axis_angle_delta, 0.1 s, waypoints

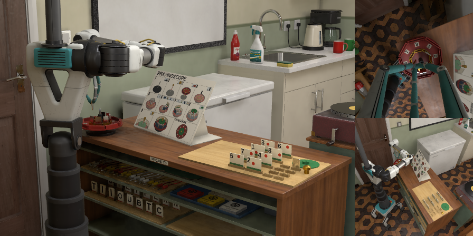R 557 107 973, -1 -1 -100, 20 -98 1, 1, tips 0 -8 199, 5 4 198, -4 4 198. Base. Camera -1827 -903 1543, 94 24 -25, 24 -97 0

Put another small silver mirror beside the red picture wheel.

position: 0.4 1.2 -4.6; rotation: 0.39 -0.60 -0.70 0.9; gripper: 0.2; thumb: -0.1 1.3 -0.5; index: -1.2 -0.8 -0.6; middle: 1.3 -1.0 -0.7
base: 0.0 0.0 0.0
